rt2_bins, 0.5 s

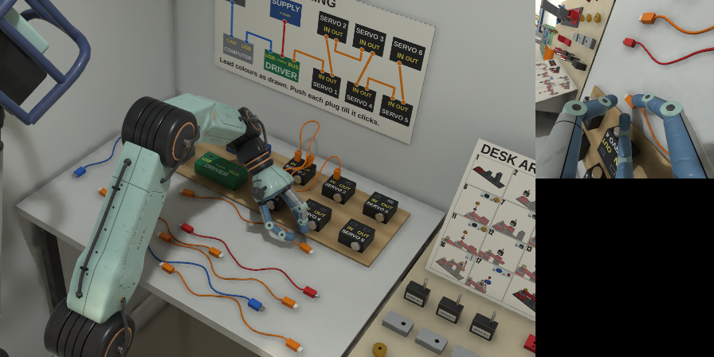R 466 -130 51, -14 -75 -65, 8 65 -76, 25, tips 0 -20 147, 18 10 147, -18 10 147. Base. Camera -564 -673 1152, 66 40 -64, 56 -83 5

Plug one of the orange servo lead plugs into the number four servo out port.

0 128 131 123 115 130 188 210 128 128 128 128 128 128 128 128 128 128 128 128
